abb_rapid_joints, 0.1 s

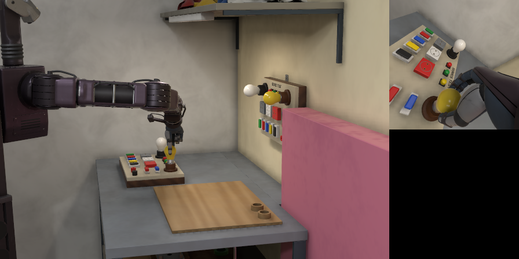R joints 85 44 -99 84 90 -42 -2, 581 -129 114, -5 -2 -100, 74 67 -5, 38, tips 13 8 104, 20 60 105, 6 59 105, -9 36 47, -18 35 43. Torso joints 711. Base. Camera -818 -1567 564, 72 67 -18, 68 -73 -2
MoveAbsJ [84.8,43.5,-99.4,83.8,90.2,-42.0,-2.3], vmax, fine, tool0;
g_MoveTo 38.2;
Set_thumb [12.7,8.4,104.5];
Set_index [20.2,59.6,105.1];
Set_middle [5.8,58.9,104.8];
Set_ring [-8.6,36.0,47.0];
Set_little [-18.3,35.1,42.7];
Set_torso [710.7];
Set_base [0.0,0.0,0.0];

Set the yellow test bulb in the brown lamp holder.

MoveAbsJ [84.3,43.4,-99.5,83.6,89.8,-41.5,-2.2], vmax, fine, tool0;
g_MoveTo 23.7;
Set_thumb [12.9,20.3,103.5];
Set_index [19.1,53.8,104.1];
Set_middle [5.5,53.1,103.0];
Set_ring [-8.7,36.3,47.0];
Set_little [-18.0,35.1,42.6];
